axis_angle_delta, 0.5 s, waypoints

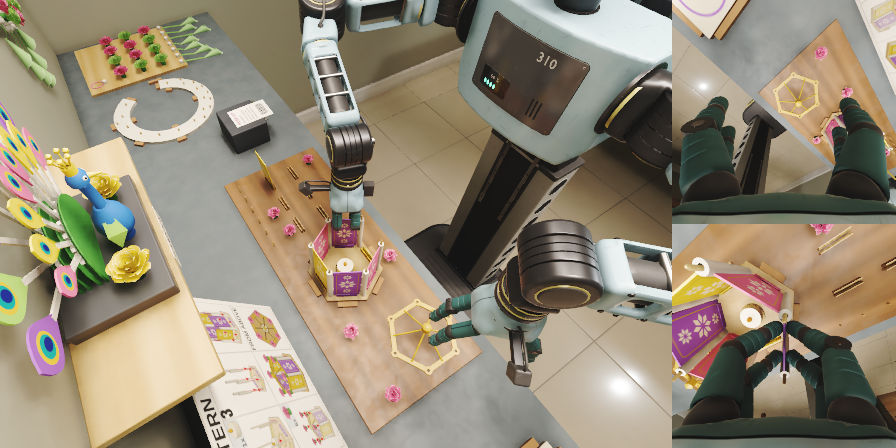R 453 -52 124, 3 1 -100, -49 -87 -3, 1, tips 19 -8 132, 19 10 132, -19 9 131, -19 -9 131. L 442 294 249, 0 0 -100, 74 -67 0, 112, tips 19 66 131, 19 -66 131, -19 -66 131, -19 66 131. Base. Camera 709 322 789, -30 -47 -83, -85 53 0

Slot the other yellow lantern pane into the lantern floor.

right position: 0.7 -2.9 4.7; rotation: 0.05 0.05 -1.00 6.2; gripper: 2.7; thumb: 0.0 -1.4 0.0; index: 0.0 1.1 -0.1; middle: 0.0 1.1 0.0; ring: 0.0 -1.3 0.0
left position: 0.0 0.0 0.0
